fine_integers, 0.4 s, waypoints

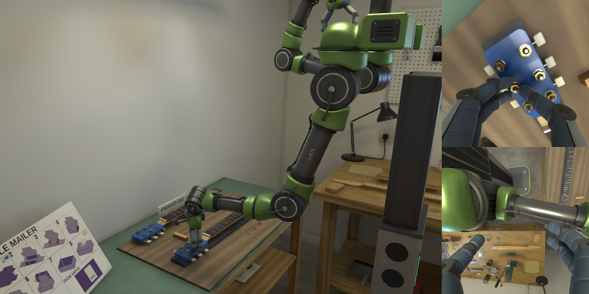R 222 -274 1747, -17 4 -98, 99 0 -17, 90, tips 0 -54 146, 12 53 147, -12 53 147. L 575 225 929, -2 0 -100, 77 -63 -1, 8, tips 0 13 146, 12 -12 147, -12 -12 147. Base. Camera -177 1191 1672, 53 -81 -27, -84 -55 1
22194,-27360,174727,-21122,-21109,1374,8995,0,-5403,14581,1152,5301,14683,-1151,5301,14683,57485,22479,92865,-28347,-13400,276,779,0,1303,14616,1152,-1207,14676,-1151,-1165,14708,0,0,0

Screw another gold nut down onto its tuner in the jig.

22207,-27417,174714,-21120,-21105,1382,9015,0,-5429,14578,1151,5257,14682,-1152,5257,14682,57729,22499,92710,-23608,-20746,-113,0,0,989,14485,1152,-634,14630,-1151,-442,14707,-9,-7,-2
